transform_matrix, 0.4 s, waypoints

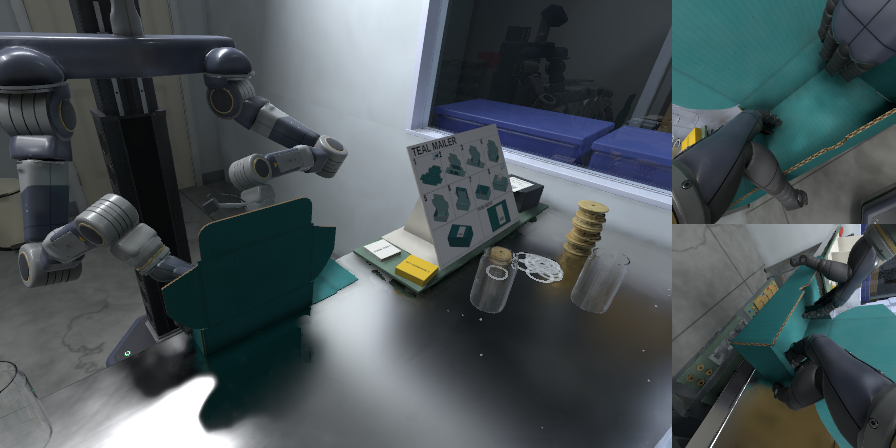R 499 -112 779, 49 -17 -85, 9 99 -14, 23, tips 15 30 123, 21 70 125, 4 67 125, -12 67 122, -27 68 109. L 454 71 770, -13 1 -99, -99 5 13, 96, tips 15 14 120, 21 -110 121, 4 -113 119, -13 -109 120, -28 -106 101. Base. Camera 1018 -271 1275, -63 60 -49, 67 74 5
right matrix: -0.866 0.095 0.491 0.499 0.013 0.986 -0.168 -0.112 -0.500 -0.139 -0.855 0.779; gripper: 0.023; thumb: 0.015 0.030 0.123; index: 0.021 0.070 0.125; middle: 0.004 0.067 0.125; ring: -0.012 0.067 0.122; little: -0.027 0.068 0.109
left matrix: -0.051 -0.991 -0.125 0.454 -0.999 0.050 0.011 0.071 -0.004 0.126 -0.992 0.770; gripper: 0.096; thumb: 0.015 0.014 0.120; index: 0.021 -0.110 0.121; middle: 0.004 -0.113 0.119; ring: -0.013 -0.109 0.120; little: -0.028 -0.106 0.101
base: 0.000 0.000 0.000

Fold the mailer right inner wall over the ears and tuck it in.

right matrix: -0.819 0.042 0.572 0.502 0.005 0.998 -0.067 -0.117 -0.574 -0.052 -0.817 0.778; gripper: 0.004; thumb: 0.017 0.047 0.118; index: 0.021 0.054 0.122; middle: 0.004 0.060 0.123; ring: -0.012 0.064 0.122; little: -0.027 0.065 0.109
left matrix: -0.054 -0.983 -0.175 0.451 -0.999 0.053 0.011 0.072 -0.001 0.175 -0.984 0.758; middle: 0.003 -0.113 0.122; ring: -0.013 -0.109 0.121
